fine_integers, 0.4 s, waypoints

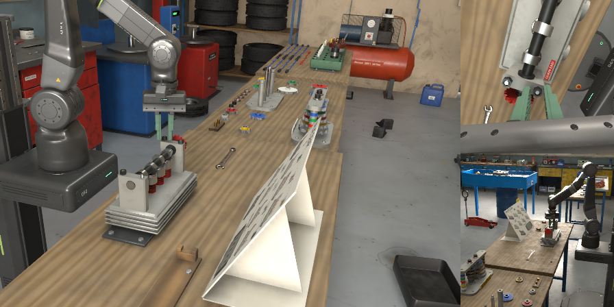R 384 12 980, 0 -1 -100, -91 -41 0, 19. Base. Camera 840 -980 1400, -24 89 -40, 96 28 5
38386,1168,98047,26322,-17007,53,1909,0,0,0

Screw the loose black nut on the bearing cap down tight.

38377,1170,98089,30722,-6230,81,9,9,9,0
